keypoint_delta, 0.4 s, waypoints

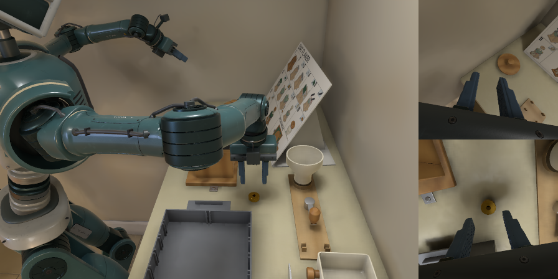R 74 542 679, 1 100 2, 99 -1 -10, 44. L -136 382 1241, 60 70 40, 55 0 -83, 29. Base. Camera 618, -4 52 85, 100 8 0

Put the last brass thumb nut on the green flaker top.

R501561499 L500500500 B500500500
